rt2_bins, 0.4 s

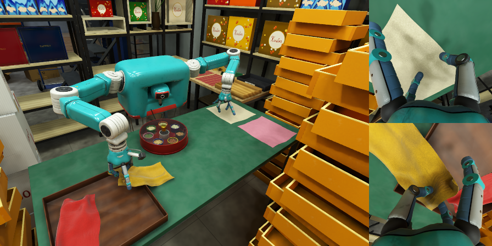R 536 -417 87, 0 1 -100, -8 -100 -1, 0, tips 0 -2 120, 76 0 121, 0 10 120, -76 0 122. L 313 355 46, -1 0 -100, 0 -100 0, 50, tips 0 32 123, 96 0 108, 0 -32 123, -93 0 111. Base. Camera 1097 -560 648, -68 52 -52, 59 81 4

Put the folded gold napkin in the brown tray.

0 124 95 123 128 127 131 255 128 128 128 128 128 128 128 128 128 128 128 128 128 128 128 128 128 128 154 128 128 128 128 128 128 128 128 128 128 128 128 128 128 128
